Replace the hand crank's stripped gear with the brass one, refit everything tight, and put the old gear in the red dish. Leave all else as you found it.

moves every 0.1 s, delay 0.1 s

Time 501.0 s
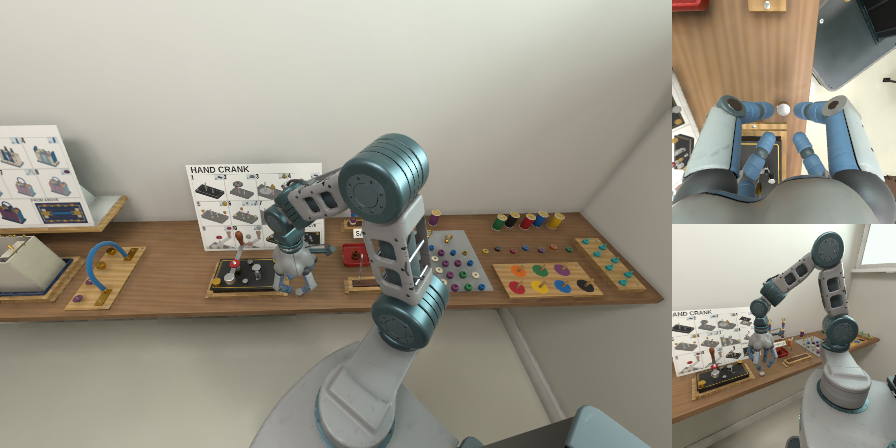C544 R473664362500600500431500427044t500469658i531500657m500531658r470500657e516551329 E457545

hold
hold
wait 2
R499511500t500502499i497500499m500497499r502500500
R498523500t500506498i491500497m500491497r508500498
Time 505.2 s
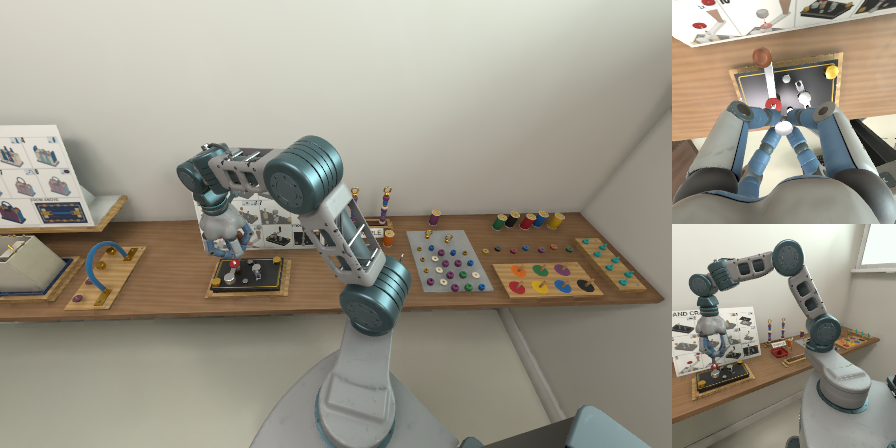C544 R429645375501600499562499422017t500481656i518500657m500518656r482500657e488558341 E457545

R492499503500492501500
hold
hold
hold
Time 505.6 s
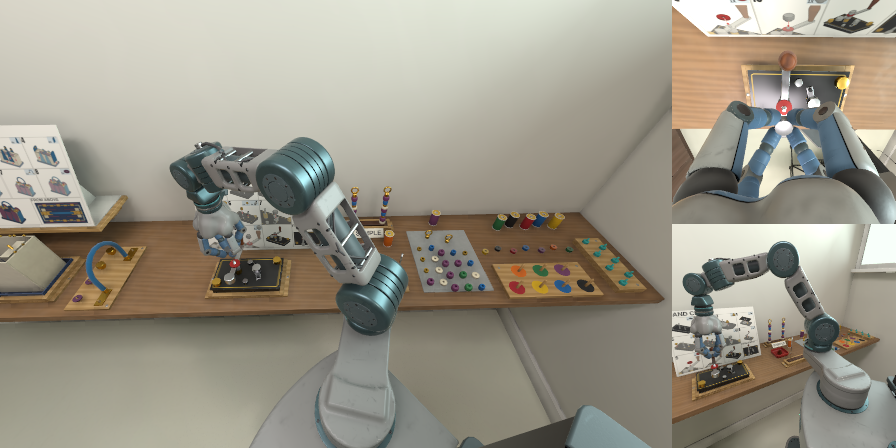C544 R424645376500600500573500431017t500481656i518500657m500518656r482500657e484559342 E457545

hold
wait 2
R500510499
R500520499
R500522499
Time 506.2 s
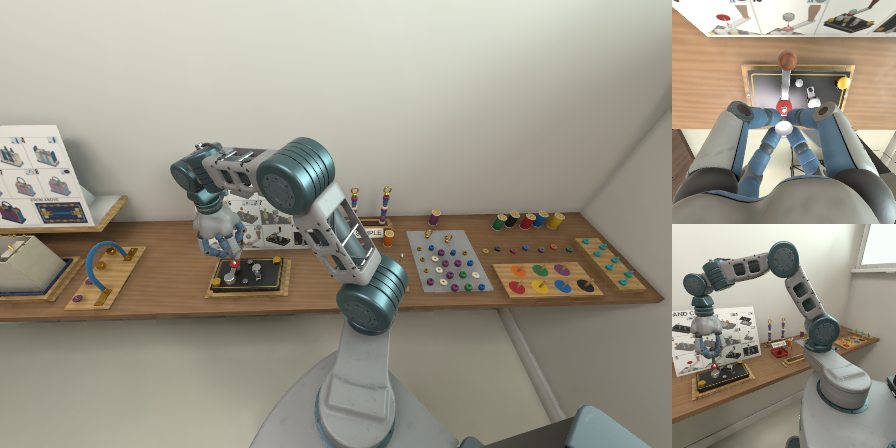C544 R424645376500600500573500431017t500481656i518500657m500518656r482500657e484560342 E457545

R500517500
R500513500
R500510500
R500506500t500520489m500467476
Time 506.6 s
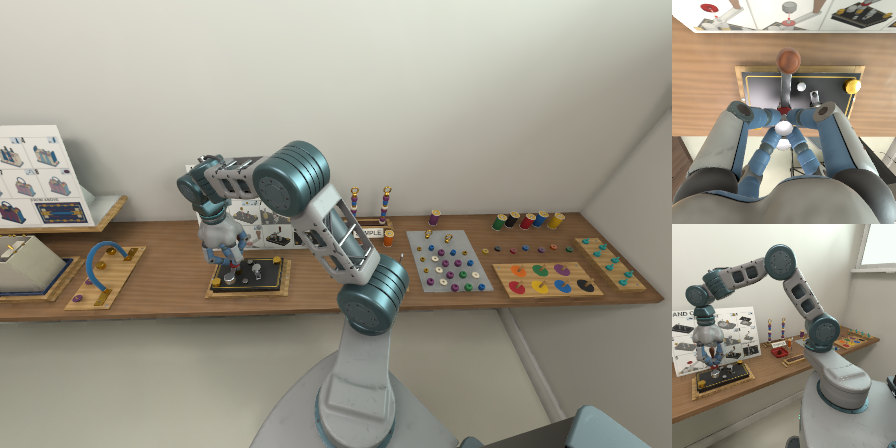C544 R424654376500600500572500431017t500481656i518500657m500518656r482500657e482562343 E457545

hold
hold
R499500500501522500500
R499500500501543500500e500502499
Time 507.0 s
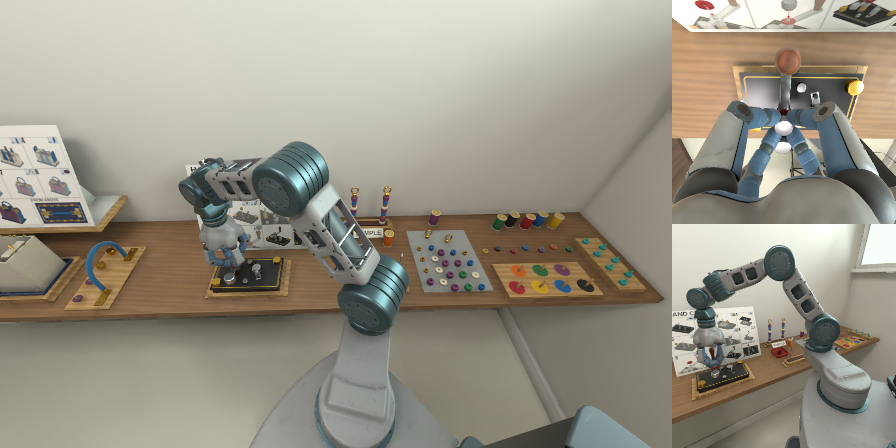C544 R424656376500600500573500431017t500481656i518500657m500518656r482500657e482562344 E457545

R499500501500552500500
R500500501500553500500
R500500501500553500500
R500500501500553500500
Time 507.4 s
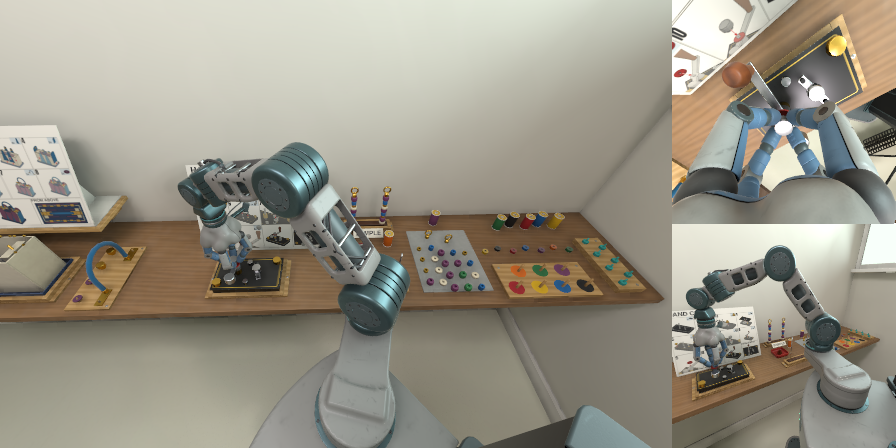C544 R424656376500600500511500401017t500481656i518500657m500518656r482500656e482562343 E457545

R500500501500553500500
R501500501500553500500
R501500501500552500500
R501500500500552500500e501501500
